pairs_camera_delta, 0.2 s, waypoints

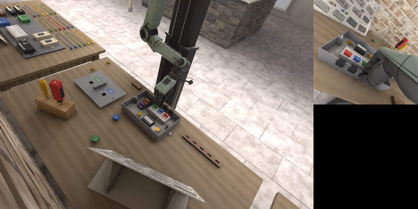R 25 -17 1119, -23 71 67, -73 33 -60, 4, tips 20 39 148, 22 69 150, 8 54 76, -14 51 67. Base. Camera 835, 17 -69 -71

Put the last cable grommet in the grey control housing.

position x=+0 y=+1 z=+0 rotation rx=-0.5 ry=+0.2 rz=+0.4 grip=+1 thumb thumb_x=+0 thumb_y=-1 thumb_z=+0 index index_x=+0 index_y=+1 index_z=+0 middle middle_x=+0 middle_y=-1 middle_z=+0 ring ring_x=+0 ring_y=-1 ring_z=+1 | base forward=+0 left=+0 turn_left=+0.0
